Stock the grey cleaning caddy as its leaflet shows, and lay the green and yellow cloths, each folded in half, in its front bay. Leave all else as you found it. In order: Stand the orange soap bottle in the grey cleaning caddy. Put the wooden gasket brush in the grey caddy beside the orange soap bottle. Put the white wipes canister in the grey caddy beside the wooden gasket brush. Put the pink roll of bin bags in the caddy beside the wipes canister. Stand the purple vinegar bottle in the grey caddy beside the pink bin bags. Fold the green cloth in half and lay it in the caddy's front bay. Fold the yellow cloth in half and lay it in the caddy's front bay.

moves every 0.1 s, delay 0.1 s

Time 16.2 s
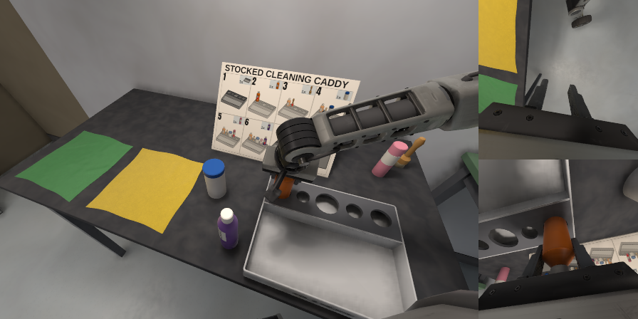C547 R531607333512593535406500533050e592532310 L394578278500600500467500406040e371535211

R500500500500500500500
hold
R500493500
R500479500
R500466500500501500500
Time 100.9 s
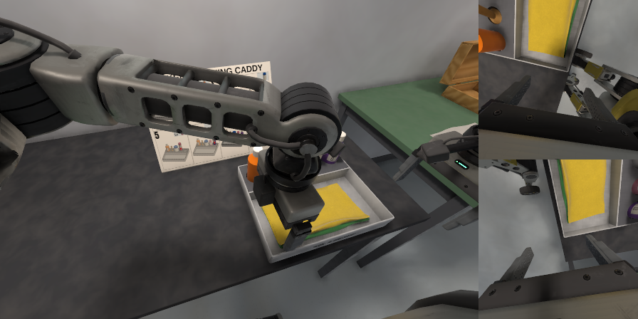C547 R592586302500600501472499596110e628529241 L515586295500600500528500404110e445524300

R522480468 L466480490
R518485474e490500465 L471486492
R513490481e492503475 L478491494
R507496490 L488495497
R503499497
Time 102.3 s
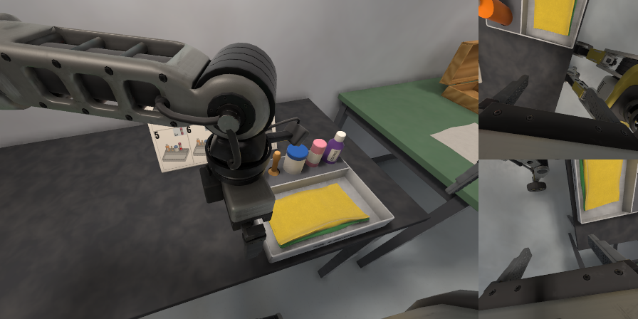C547 R601577288500600500472500596110e623528219 L500577291500600500528500404110e428519298

done
